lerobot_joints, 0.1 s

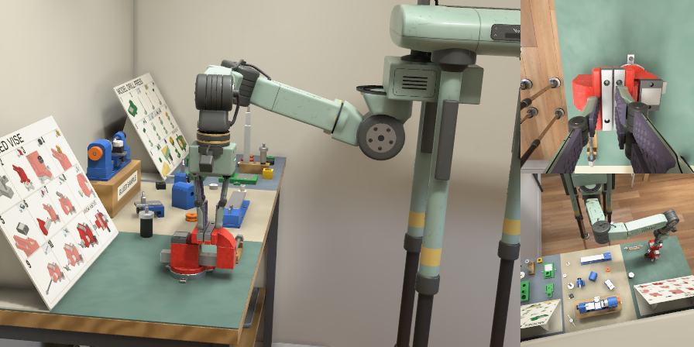R joints 3 106 -85 98 -74 93 7, 567 376 919, 0 0 -100, 100 -1 0, 19. Torso joints 619. Base. Camera 359 1742 1355, 8 -97 -24, -99 -10 4
{"j1.pos": 3.2, "j2.pos": 105.9, "j3.pos": -84.9, "j4.pos": 98.4, "j5.pos": -73.5, "j6.pos": 92.6, "j7.pos": 6.8, "grip.pos": 15, "t1.pos": 618.7, "forward.pos": 0.0, "left.pos": 0.0, "turn_left.pos": 0.0}

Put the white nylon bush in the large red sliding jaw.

{"j1.pos": 4.3, "j2.pos": 107.5, "j3.pos": -84.0, "j4.pos": 98.9, "j5.pos": -72.1, "j6.pos": 93.6, "j7.pos": 10.3, "grip.pos": 15, "t1.pos": 618.7, "forward.pos": -0.1, "left.pos": 0.1, "turn_left.pos": 0.0}
